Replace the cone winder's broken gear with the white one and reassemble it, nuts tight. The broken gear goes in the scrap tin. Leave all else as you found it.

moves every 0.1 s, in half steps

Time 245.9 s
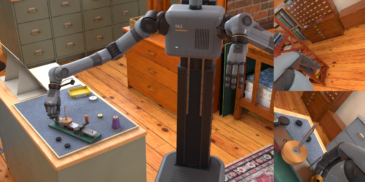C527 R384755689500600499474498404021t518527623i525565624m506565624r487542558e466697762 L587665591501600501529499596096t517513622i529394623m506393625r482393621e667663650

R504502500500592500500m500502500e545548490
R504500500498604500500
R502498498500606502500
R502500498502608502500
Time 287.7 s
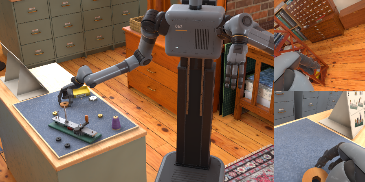C527 R386766742479590461419507558033t516512624i526578625m506545564r486542556e504712776 L587665591501600501529499596096t517513622i529394623m506393625r482393621e667664651

Rt500499500i500501500
Rt500499500i500501500
Rt500498500i500502500
Rt500498500i500502500
Rt500494500i500507500m500499503r500499502
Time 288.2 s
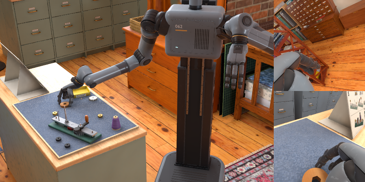C527 R386766742479590461419507558037t516510624i527581625m506545564r486542556e504712776 L587665591501600501529499596096t517513622i529394623m506393625r482393621e667664651

Rt501493500i501509500m500499507r500499505
Rt501495500i501507500m500498507r500500506
Rm500500507r500499506
Rm500500505r500499505
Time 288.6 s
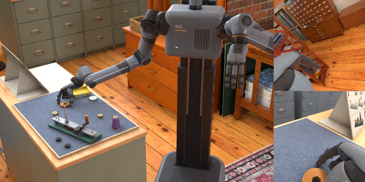C527 R386766742479590461419507558046t516504624i527589625m506543571r487542562e504712776 L587665591501600501529499596096t517513622i529394623m506393625r482393621e667664651

Rr500499504
hold
Rm500500501
hold
R502498502
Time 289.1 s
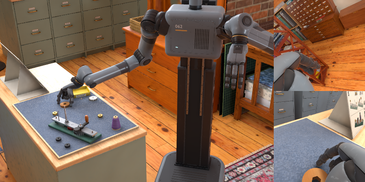C527 R386766742479590461419507558046t516503624i527589625m506544575r487541566e504712776 L587665591501600501529499596096t517513622i529394623m506393625r482393621e667664651

R502486502
R502474502
R502464502
R502462502
